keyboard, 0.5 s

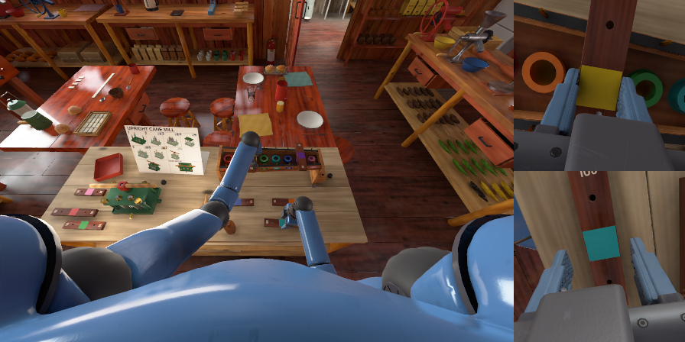R 141 879 259, -20 98 1, 6 0 100, 61. L -25 714 567, 0 91 42, 100 0 0, 41. Base. Head 0 57. Camera 1744, 0 84 54, 100 0 0

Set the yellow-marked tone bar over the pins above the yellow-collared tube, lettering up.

R> d1 f19 q1 x6 L> f5 x10
